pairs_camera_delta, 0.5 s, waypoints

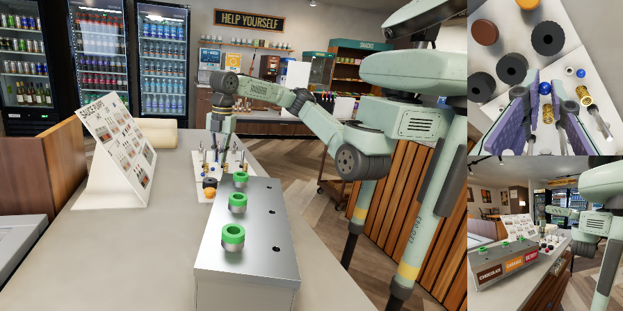R -50 7 864, -8 94 34, -93 -20 32, 13. Base. Camera 397, 8 -94 -34

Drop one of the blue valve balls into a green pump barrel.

position x=+24 y=-7 z=-194 rotation rx=-0.2 ry=+0.0 rz=-0.1 grip=-5 | base forward=+0 left=+0 turn_left=+0.0
